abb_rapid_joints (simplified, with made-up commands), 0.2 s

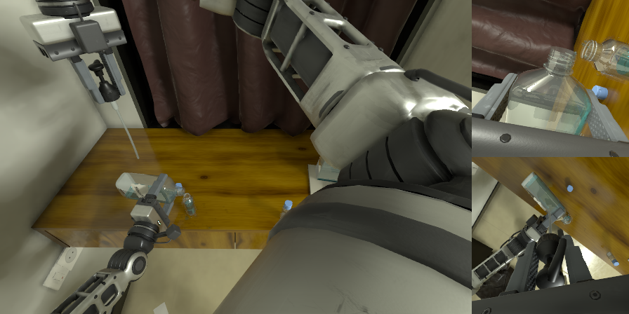R joints 107 31 -88 78 -77 104 -134, 501 -158 1162, 0 0 -100, 5 -100 0, 30. L joints 43 4 -92 62 71 26 73, 473 -183 864, 53 -85 0, -6 -4 -100, 79. Torso joints 462. Base. Head -48 45. Camera 95 -60 1337, 47 -52 -71, -74 -67 0
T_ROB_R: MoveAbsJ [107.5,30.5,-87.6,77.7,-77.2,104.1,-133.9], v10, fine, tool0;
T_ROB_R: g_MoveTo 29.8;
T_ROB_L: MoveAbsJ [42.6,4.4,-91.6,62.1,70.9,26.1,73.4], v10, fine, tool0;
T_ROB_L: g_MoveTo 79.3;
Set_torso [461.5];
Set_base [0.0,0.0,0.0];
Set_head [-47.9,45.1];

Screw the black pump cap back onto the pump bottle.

T_ROB_R: g_MoveTo 19.9;
T_ROB_L: MoveAbsJ [43.3,4.6,-92.6,61.8,71.4,26.7,80.0], v20, fine, tool0;
T_ROB_L: g_MoveTo 73.1;
Set_base [-0.3,0.0,0.0];
